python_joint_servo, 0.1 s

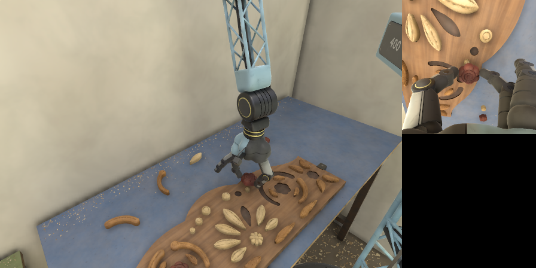R joints 35 72 7 128 18 -22 -22, 393 -176 79, 1 -1 -100, 89 -46 1, 46, tips 0 -35 176, 30 105 171, 0 33 178, -30 105 171. Torso joints 849. Base. Camera 404 424 661, 19 -80 -56, -98 -21 -4
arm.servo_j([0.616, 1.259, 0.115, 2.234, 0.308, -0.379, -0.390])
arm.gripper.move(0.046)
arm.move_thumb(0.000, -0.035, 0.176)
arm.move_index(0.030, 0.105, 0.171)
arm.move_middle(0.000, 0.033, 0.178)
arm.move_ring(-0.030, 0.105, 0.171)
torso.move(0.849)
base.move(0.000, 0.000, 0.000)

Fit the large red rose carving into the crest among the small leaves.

arm.servo_j([0.746, 1.289, 0.111, 2.310, 0.239, -0.480, -0.302])
arm.gripper.move(0.031)
arm.move_thumb(0.000, -0.031, 0.175)
arm.move_index(0.030, 0.105, 0.172)
arm.move_middle(0.000, 0.027, 0.176)
